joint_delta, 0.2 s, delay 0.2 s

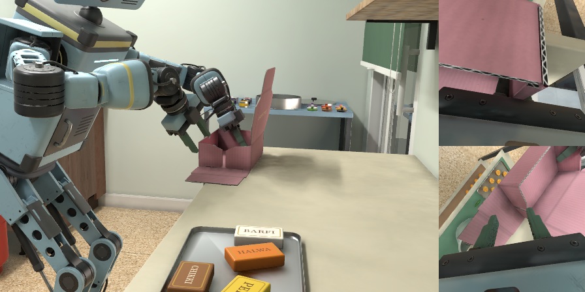R joints 103 59 -80 122 76 -54 92, 500 -157 910, 35 51 -78, 35 70 62, 51. L joints 100 32 -84 105 44 -79 72, 584 119 843, 53 -2 -85, 4 100 0, 9. Torso joints 386. Base. Camera 799 -1396 1168, -19 96 -21, 98 20 2

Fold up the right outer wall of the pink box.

R359628487617232639688519 L495495497486507503498493 B500500500
